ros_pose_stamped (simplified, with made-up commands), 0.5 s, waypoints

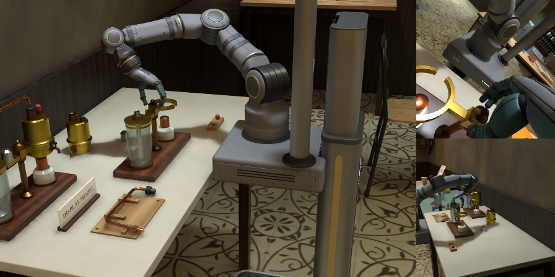R 396 56 174, -4 -3 -100, -99 16 3, 38, tips 13 14 104, 20 65 105, 5 65 105. Base. Camera -231 1491 733, 28 -87 -40, -96 -29 -3
pose: {position: {x: 0.3960, y: 0.0562, z: 0.1737}, orientation: {x: 0.649, y: -0.761, z: -0.001, w: 0.023}}
gripper: {position: 0.0383}
thumb: {thumb_x: 0.0129, thumb_y: 0.0138, thumb_z: 0.1043}
index: {index_x: 0.0197, index_y: 0.0648, index_z: 0.1052}
middle: {middle_x: 0.0051, middle_y: 0.0647, middle_z: 0.1052}
base: {forward: 0.0000, left: 0.0000, turn_left: 0.000}

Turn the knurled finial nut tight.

pose: {position: {x: 0.3960, y: 0.0565, z: 0.1733}, orientation: {x: 0.661, y: -0.750, z: 0.000, w: 0.024}}
gripper: {position: 0.0269}
thumb: {thumb_x: 0.0129, thumb_y: 0.0218, thumb_z: 0.1043}
index: {index_x: 0.0197, index_y: 0.0568, index_z: 0.1052}
middle: {middle_x: 0.0051, middle_y: 0.0567, middle_z: 0.1052}
base: {forward: -0.0001, left: -0.0001, turn_left: 0.000}
